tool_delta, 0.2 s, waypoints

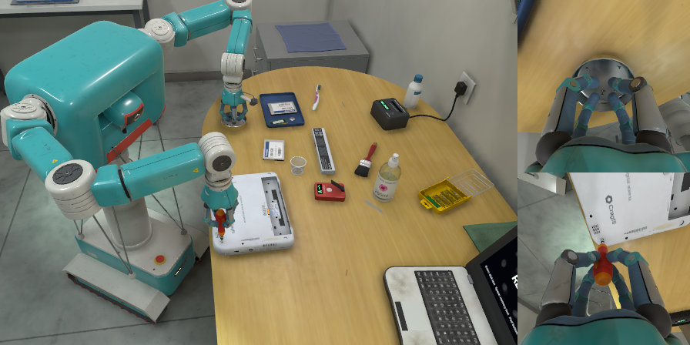R -69 798 659, 1 100 -1, 62 -2 -78, 17, tips 0 -16 122, 14 0 122, 0 14 122, -16 0 122. L -64 899 1207, 0 100 0, 16 0 -99, 22, tips 0 17 123, 18 0 123, 0 -18 123, -18 0 123. Base. Camera 1674, 2 69 72, 100 -3 0

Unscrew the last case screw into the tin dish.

R500498503500501440485t500531476i461507464m505460462r539507465 L500500500500500500499t500499500i500500500m500500500r500500500 B500500500
